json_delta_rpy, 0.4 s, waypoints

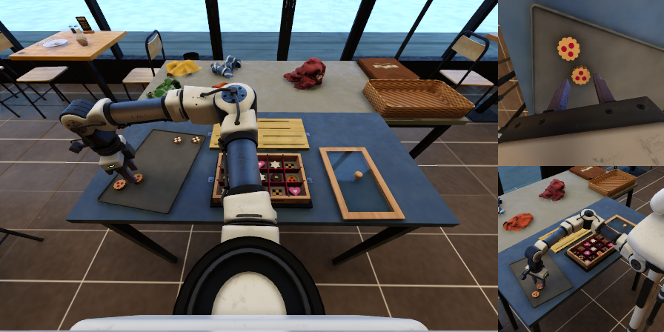R 595 388 29, 0 0 -100, 95 32 0, 44. Base. Head 0 52. Camera 246 0 510, 62 0 -78, 0 -100 0

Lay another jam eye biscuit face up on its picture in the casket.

{"arm": {"position": {"x": 0.1, "y": 0.2, "z": -17.9}, "rotation": {"roll": 0.1, "pitch": 0.0, "yaw": 0.0}}}
